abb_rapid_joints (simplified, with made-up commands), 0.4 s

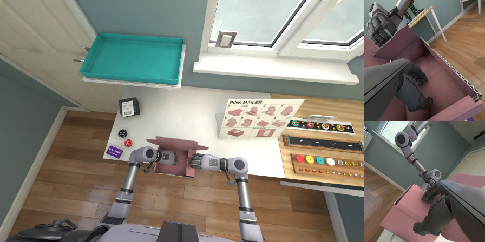R joints -20 11 98 -103 84 80, 248 -76 896, 0 48 -87, 0 87 48, 58, tips 15 10 124, 24 83 125, 5 85 125, -14 83 122, -36 83 109. L joints -18 4 97 -138 80 83, 255 93 797, 2 0 -100, 0 100 0, 39, tips 14 -21 124, 23 -74 125, 5 -74 125, -13 -74 121, -34 -75 109. Torso joints 637. Base. Head 7 69. Camera 216 7 1644, 36 4 -93, 12 -99 0
T_ROB_R: MoveAbsJ [-19.7,11.2,98.1,-102.6,83.8,79.9], v10, fine, tool0;
T_ROB_R: g_MoveTo 58.4;
T_ROB_R: Set_thumb [15.1,10.3,124.4];
T_ROB_R: Set_index [23.8,82.8,125.2];
T_ROB_R: Set_middle [5.0,84.7,125.3];
T_ROB_R: Set_ring [-14.0,83.1,121.7];
T_ROB_R: Set_little [-35.7,83.4,109.4];
T_ROB_L: MoveAbsJ [-18.2,4.1,97.1,-138.2,79.9,82.9], v10, fine, tool0;
T_ROB_L: g_MoveTo 38.7;
T_ROB_L: Set_thumb [13.8,-20.6,124.2];
T_ROB_L: Set_index [23.0,-74.4,125.2];
T_ROB_L: Set_middle [5.0,-74.3,125.3];
T_ROB_L: Set_ring [-13.2,-74.4,121.4];
T_ROB_L: Set_little [-33.9,-74.7,109.1];
Set_torso [637.2];
Set_base [0.0,0.0,0.0];
Set_head [6.9,68.8];

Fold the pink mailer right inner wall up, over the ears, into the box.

T_ROB_R: MoveAbsJ [-19.6,3.5,104.9,-126.6,86.1,86.9], v300, fine, tool0;
T_ROB_R: g_MoveTo 58.3;
T_ROB_R: Set_thumb [15.2,9.8,124.4];
T_ROB_R: Set_index [24.0,82.9,125.2];
T_ROB_R: Set_middle [5.0,84.2,125.6];
T_ROB_R: Set_ring [-14.3,83.3,121.7];
T_ROB_R: Set_little [-35.6,83.4,109.4];
T_ROB_L: MoveAbsJ [-18.2,4.0,96.0,-137.9,79.2,82.0], v20, fine, tool0;
T_ROB_L: g_MoveTo 39.9;
T_ROB_L: Set_thumb [13.8,-19.7,124.4];
T_ROB_L: Set_index [22.9,-76.0,125.5];
T_ROB_L: Set_middle [5.0,-74.8,124.9];
T_ROB_L: Set_ring [-13.2,-74.8,121.2];
T_ROB_L: Set_little [-33.8,-74.9,109.1];
